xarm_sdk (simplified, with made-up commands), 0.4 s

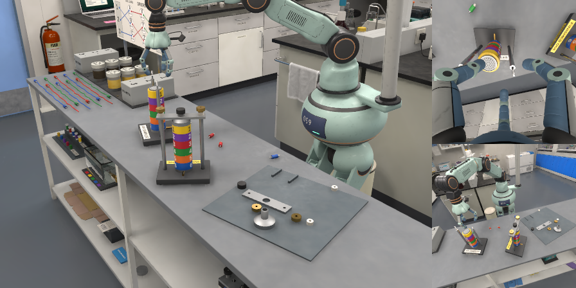R 618 -245 284, 1 -1 -100, 64 77 0, 71, tips 0 -44 146, 38 22 147, -38 22 146. Base. Camera 1163 1329 783, -40 -81 -44, -89 45 -2
arm.set_servo_cartesian([617.7, -245.4, 284.5, 179.9, 0.8, 140.3])
arm.set_gripper_position(426)
arm.move_thumb(0.0, -43.7, 146.5)
arm.move_index(38.1, 21.5, 146.7)
arm.move_middle(-37.5, 22.0, 146.3)
base.move(0.0, 0.0, 0.0)

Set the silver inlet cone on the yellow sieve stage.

arm.set_servo_cartesian([606.3, -145.9, 311.2, 179.7, 0.5, 141.3])
arm.set_gripper_position(428)
arm.move_thumb(0.0, -43.8, 146.5)
arm.move_index(38.4, 21.6, 146.7)
arm.move_middle(-37.8, 22.3, 146.4)
